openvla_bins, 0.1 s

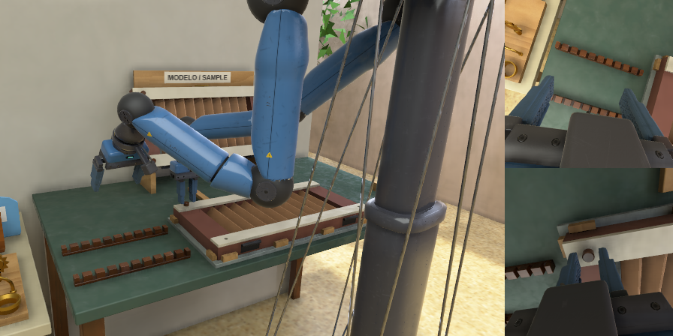R -207 96 1301, -5 95 30, 84 -12 53, 28. L -330 30 1001, -39 68 62, 76 -15 64, 94. Base. Camera 558, 5 -95 -30

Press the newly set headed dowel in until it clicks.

128 128 128 128 128 128 81 128 128 128 128 128 128 255 128 128 128
